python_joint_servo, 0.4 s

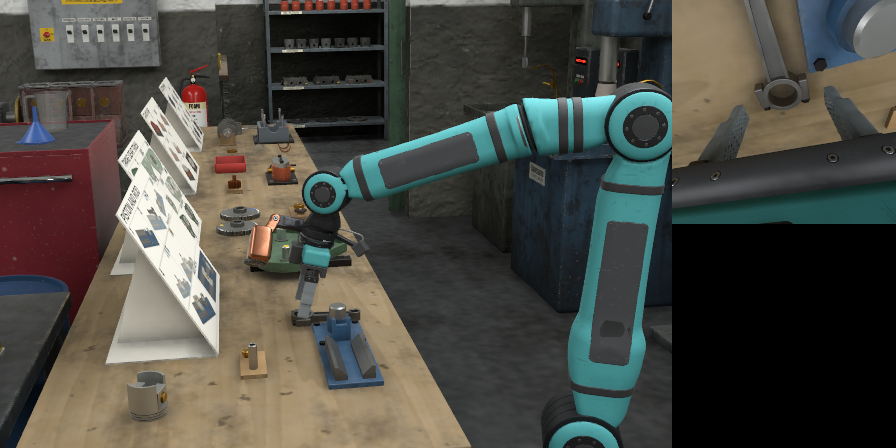R joints -39 -10 119 4 58 -19, 463 340 40, 14 19 -97, -82 57 0, 82. Base. Camera -698 1214 603, 74 -61 -27, -64 -77 -2
arm.servo_j([-0.676, -0.177, 2.078, 0.075, 1.008, -0.324])
arm.gripper.move(0.082)
base.move(0.000, 0.000, 0.000)

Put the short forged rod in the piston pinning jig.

arm.servo_j([-0.676, -0.165, 2.111, 0.077, 0.963, -0.328])
